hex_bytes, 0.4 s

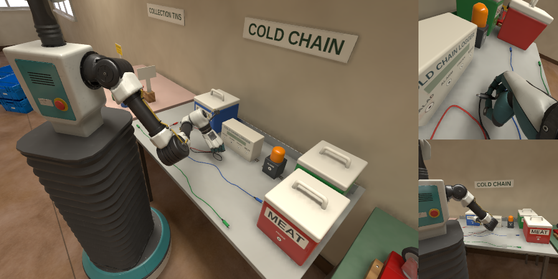R 80 724 882, 18 95 25, 62 9 -78, 1, tips 14 35 106, 19 56 108, 6 45 63, -10 43 55, -22 42 50. Base. Camera 771, 2 60 80, 100 -4 0

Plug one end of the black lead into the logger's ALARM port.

8887E386C80E821822FFF800800800800800800800800800800800800800800800800800800
